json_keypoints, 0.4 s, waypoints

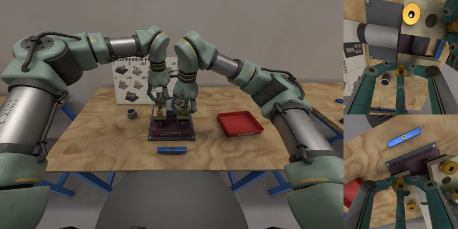R 470 -51 184, 0 0 -100, 78 62 0, 23, tips 0 -20 146, 17 10 146, -17 9 146. L 549 53 184, 0 0 -100, -78 -62 0, 22, tips 0 20 146, 16 -9 146, -17 -10 146. Base. Head 0 45. Camera 108 0 528, 70 0 -71, 0 -100 0
{"right": {"points": [469.4, -51.7, 304.2, 452.9, -64.7, 184.1, 486.5, -37.9, 184.3], "thumb": [0.0, -19.7, 146.3], "index": [16.8, 10.3, 146.3], "middle": [-16.7, 9.0, 145.8]}, "left": {"points": [549.2, 53.3, 304.2, 532.7, 40.1, 184.2, 565.9, 66.6, 184.2], "thumb": [0.0, 19.9, 146.5], "index": [15.9, -8.9, 145.6], "middle": [-16.7, -10.4, 145.8]}, "base": [0.0, 0.0, 0.000], "head": [0.001, 0.787]}

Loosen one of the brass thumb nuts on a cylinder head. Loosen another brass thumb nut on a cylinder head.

{"right": {"points": [469.6, -52.1, 304.6, 471.8, -65.6, 184.6, 467.4, -38.0, 184.7], "thumb": [0.0, -9.1, 141.5], "index": [3.4, 0.4, 138.1], "middle": [-4.1, 2.6, 139.3]}, "left": {"points": [549.7, 53.2, 304.9, 551.7, 39.8, 184.9, 547.4, 66.9, 184.9], "thumb": [0.0, 6.6, 140.2], "index": [1.7, -1.6, 138.3], "middle": [-3.3, -0.6, 137.6]}, "base": [0.4, 0.3, 0.000], "head": [0.003, 0.785]}
